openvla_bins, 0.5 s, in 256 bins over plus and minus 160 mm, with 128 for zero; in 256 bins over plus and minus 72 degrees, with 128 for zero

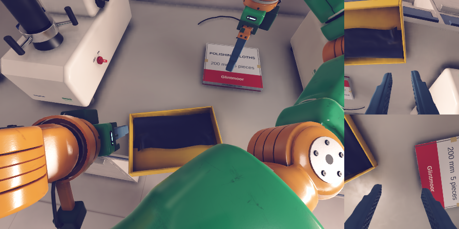R 163 -149 451, -3 49 87, 44 -78 45, 60. L -116 34 344, 1 -1 100, -99 13 1, 29. Camera 1299, 0 -50 -87

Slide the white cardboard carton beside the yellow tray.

146 80 155 140 166 208 244 128 128 128 128 128 128 91
